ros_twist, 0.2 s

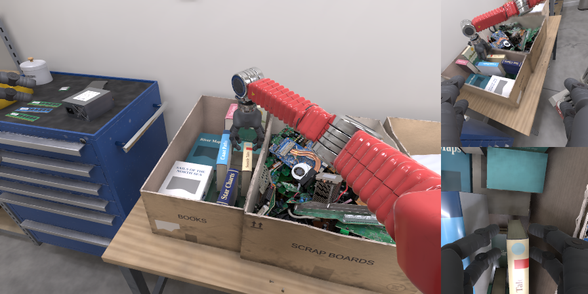R 629 -485 188, 3 -9 -100, -63 -77 5, 38, tips 19 -27 147, 18 27 147, -18 27 147, -18 -27 147. L 530 62 502, -15 -81 -57, -88 38 -30, 126, tips 18 74 147, 18 -74 147, -18 -74 147, -18 74 147. Camera 103 -46 688, 68 -42 -60, -53 -85 0

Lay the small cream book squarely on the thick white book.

right_twist: {linear: {x: -0.049, y: 0.065, z: -0.005}, angular: {x: 0.11, y: 0.09, z: 0.00}}
right_gripper: {position: 0.038}
right_thumb: {thumb_x: 0.000, thumb_y: 0.000, thumb_z: 0.000}
right_index: {index_x: 0.000, index_y: 0.000, index_z: 0.000}
right_middle: {middle_x: 0.000, middle_y: 0.000, middle_z: 0.000}
right_ring: {ring_x: 0.000, ring_y: 0.000, ring_z: 0.000}
left_twist: {linear: {x: 0.000, y: 0.000, z: 0.000}, angular: {x: 0.00, y: 0.00, z: 0.00}}
left_gripper: {position: 0.126}
left_thumb: {thumb_x: 0.000, thumb_y: 0.000, thumb_z: 0.000}
left_index: {index_x: 0.000, index_y: 0.000, index_z: 0.000}
left_middle: {middle_x: 0.000, middle_y: 0.000, middle_z: 0.000}
left_ring: {ring_x: 0.000, ring_y: 0.000, ring_z: 0.000}
